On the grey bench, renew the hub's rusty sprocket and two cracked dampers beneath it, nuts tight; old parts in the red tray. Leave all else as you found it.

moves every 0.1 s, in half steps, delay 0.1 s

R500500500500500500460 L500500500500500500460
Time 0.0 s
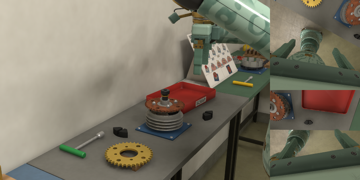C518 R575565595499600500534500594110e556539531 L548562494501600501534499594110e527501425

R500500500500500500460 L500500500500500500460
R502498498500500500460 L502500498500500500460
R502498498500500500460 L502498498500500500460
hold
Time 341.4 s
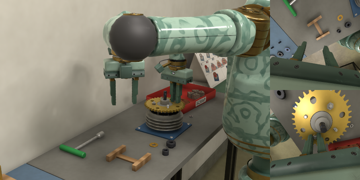C518 R537611558499600500434499575012e582553616 L492587491500600500598500519049e498526418

R502498500500620498500
R502498500500620500500e494478501
R502498500500618500500
R502498500500618500500
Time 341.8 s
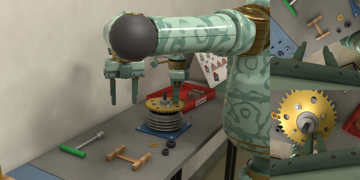C518 R537611558499600500515500599012e581549616 L492587491500600500598500519049e498526418

R500498500500616500500
R500498500500580500500
R500498500500534500500e500500500
hold
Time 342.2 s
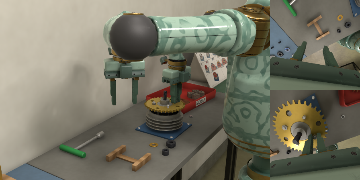C518 R537611559499600500573500568012e579544617 L492587491500600500598500519049e498525418

hold
R502498500500500500510
R502498500500500500509
hold
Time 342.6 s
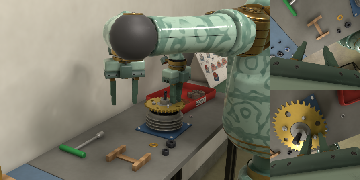C518 R537611559499600500574500567022e580545617 L492587491500600500598500519049e498525418

R500500498
R500500498500496500500
R500500500500460500500
R500500500500416500500
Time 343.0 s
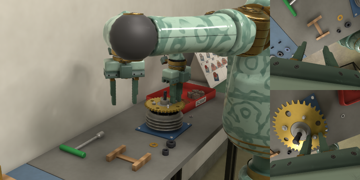C518 R537611558499600500571500570021e579545617 L492587491500600500598500519049e498525418

R502500500500390500500
R502500500500382500500e506526499
R500498500500380500500
R500500500500380500500
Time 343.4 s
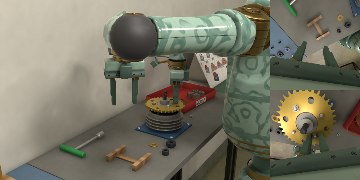C518 R537611558499600500510500599021e581549616 L492587491500600500598500519049e498526418

R500498500500380502500
R502500500500382502500e509526495
R502500500500382500500
R500500500500382500500
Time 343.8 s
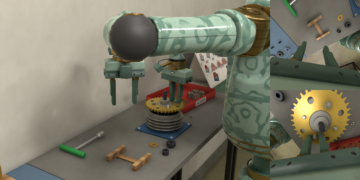C518 R537611558499600500423500564021e582553616 L492587491500600501598500519049e498526418

R500500498500380500500e505526493
R500500500502380502500
R502500500500382502500
R502500500500382500500e507524493
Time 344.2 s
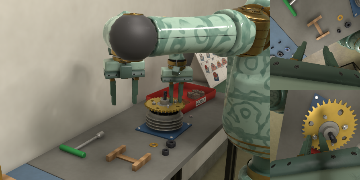C518 R537611558499600500402499482021e583559615 L492587491500600500598500519049e498526418

R500500500500382500500
R500500498500380502500
R500498500500380502500e508524489
R502498500500382500500
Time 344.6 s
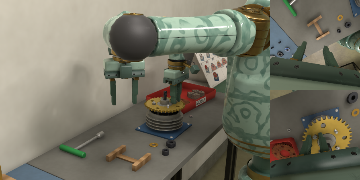C518 R537611558499600500451499413021e585563613 L492587491500600500598500519049e498526418

R502500500500382500500
R500500498500382502500e508528487
R500500498500380502500
R502500500500380500500
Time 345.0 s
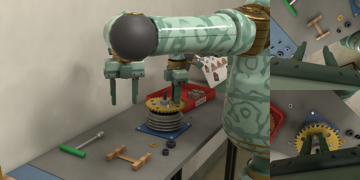C518 R537611558499600500535500406021e586568611 L492587491500600500598500519049e498525418

R502500500500382500500e507526485
R500500500500384500488
R500500500500420500500
R500498500500468502500
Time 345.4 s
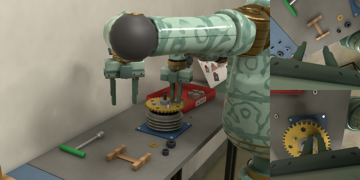C518 R537611558500600500590500456013e588574608 L492587491500600500598500519049e498526418

R500498500500494502500
R500498500500502500497
R500498500500540500497e497492504
R500498500500586500497
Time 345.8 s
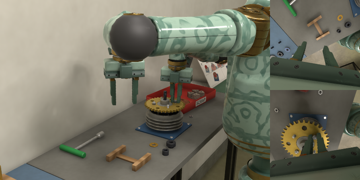C518 R537611558500600500594500466012e588575607 L492587491500600500598500519049e498526418

R500498500500612500505e492476513
R500498500500618500500
R500498500500620500500
R500498500500620498500e492476511
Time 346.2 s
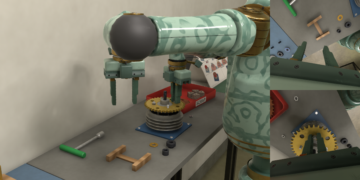C518 R537611558499600500541500409012e587570610 L492587491500600500598500519049e498525418

R500498500500620498500
R500498500502618500500
R500498500502618500500e492476511
R500498500500618500500
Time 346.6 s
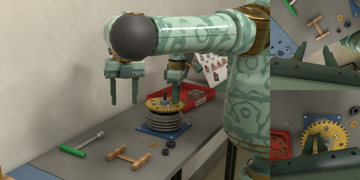C518 R537611558499600500456500410012e585565612 L492587491500600500598500519049e498525418

R500498500500618500500
R500498500500620500500e493476507
R500498500500620498500
R502498500500618498500
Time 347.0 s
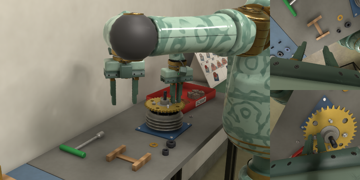C518 R537611558499600500403499476012e584560614 L492587491500600500598500519049e498525418

R502498500500618500500e495480505
R502498500500620500500
R502498500500618500500
R502498500500618498500
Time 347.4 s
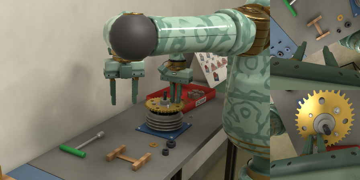C518 R537611558499600500419499559012e583555615 L492587491500600500598500519049e498525418

R502498500500618498500e493480503
R502498500500620500500
R502498500500620500500
R502498500500618500500
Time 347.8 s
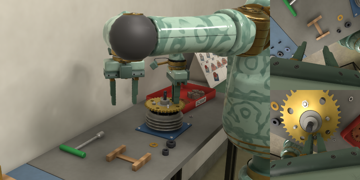C518 R537611558499600500493500600012e581550616 L492587491500600500598500519049e498525418

R502498500500618500500e494480501
R502498498500616500500
R502498498500580500500
R502498498500534500500
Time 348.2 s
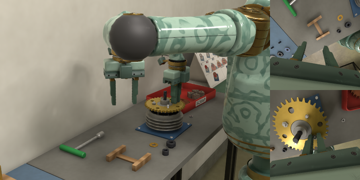C518 R537611559499600500569500572012e580546617 L492587491500600500598500519049e498526418

hold
R500498500
R500498500500500500510
R500498500500500500509
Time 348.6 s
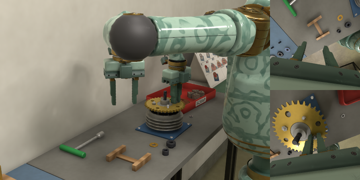C518 R537611558499600500574501567013e579545617 L492587491500600500598500519049e498526418

R500498500500496500500
R502500500500464500500
R502500500500422500500
R502500500500396500500e506524499
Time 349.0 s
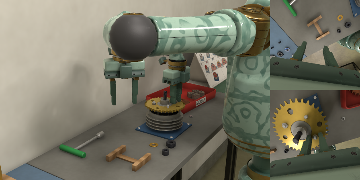C518 R537611558499600500561500579021e579545617 L492587491500600500598500519049e498526418

R500500500500390500500
R500500500500390500500
R500498500500390500500e507522497
R502498500500390500500
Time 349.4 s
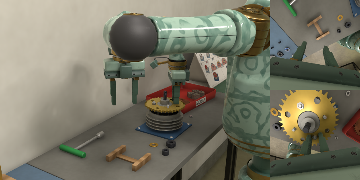C518 R537611558499600500486500599021e581549616 L492587491500600500598500519049e498526418

R502500500500390500500
R500500500500392500500
R500500500500392500500e507524495
R500500498500390502500
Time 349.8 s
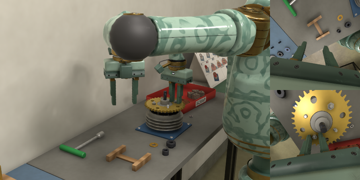C518 R537611559500600500425500566021e582554616 L492587491500600500598500519049e498526418

R502500498500390502500
R502500500500390500500
R500498500502390500500e505524493
R500500500500390502500
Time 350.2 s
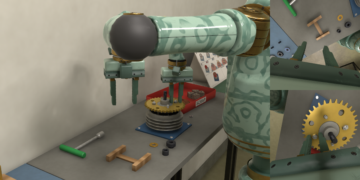C518 R537611559500600500402500482021e583558615 L492587491500600500598500519049e498525418

R500500500500392502500
R502500500500390500500
R502500498500390500500
R500500500500390502500e508526489
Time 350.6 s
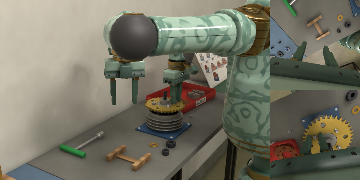C518 R537611558500600500445500416021e585563613 L492587491500600500598500519049e498525418

R500498500500390502500
R500498500500390500500
R500500498500390500500e506524487
R500500498500390500500
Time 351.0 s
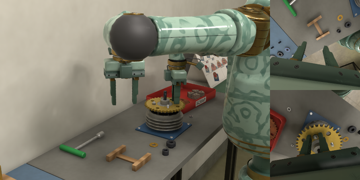C518 R537611559500600500522500403021e586567611 L492587491500600500598500519049e498525418

R502500500500390500500
R502500500500392502500e508526487
R500500500500394502500
R500500500500428500500
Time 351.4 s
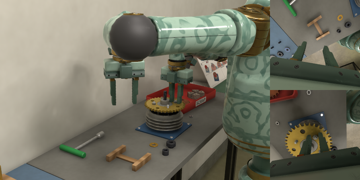C518 R537611558499600500586500448021e588572609 L492587491500600500598500519049e498526418

R500498500500470500500
hold
R502500500500500500488
hold
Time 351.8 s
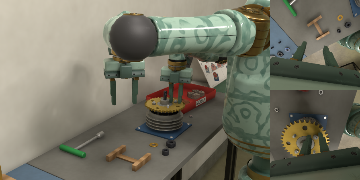C518 R537611558499600500595501470021e588574608 L492587491500600500598500519049e498526418

hold
hold
R500500500500504500497
R500500500500536500505e498496502
R500500500500580500500
